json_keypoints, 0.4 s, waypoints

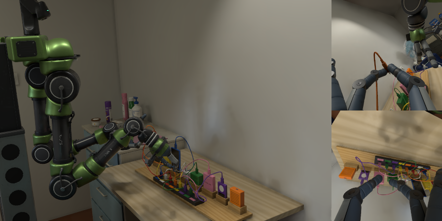R 443 -331 197, 47 14 -87, -39 92 -6, 58, tips 0 -18 146, 12 102 130, -12 11 146. L 432 -127 283, 48 -82 31, -47 -54 -70, 48, tips 0 10 146, 12 -103 128, -12 -6 144. Base. Camera -201 -1519 748, 46 86 -23, 88 -48 -5
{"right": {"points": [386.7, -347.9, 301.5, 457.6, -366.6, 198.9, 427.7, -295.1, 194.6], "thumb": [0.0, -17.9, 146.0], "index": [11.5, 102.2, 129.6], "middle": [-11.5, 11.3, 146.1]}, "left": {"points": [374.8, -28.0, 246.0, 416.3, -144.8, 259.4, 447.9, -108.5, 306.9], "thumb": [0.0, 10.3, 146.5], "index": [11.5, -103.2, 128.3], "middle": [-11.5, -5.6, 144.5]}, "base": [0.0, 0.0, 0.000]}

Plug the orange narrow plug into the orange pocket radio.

{"right": {"points": [423.5, -422.9, 393.4, 492.8, -405.3, 289.5, 436.7, -351.4, 290.3], "thumb": [0.0, -17.7, 145.9], "index": [11.5, 103.6, 127.9], "middle": [-11.5, 11.6, 145.5]}, "left": {"points": [411.5, -164.1, 269.6, 459.2, -277.3, 267.6, 487.6, -253.9, 304.6], "thumb": [0.0, 0.6, 143.2], "index": [11.5, -103.4, 128.2], "middle": [-11.5, 13.7, 133.4]}, "base": [0.0, 0.1, 0.000]}
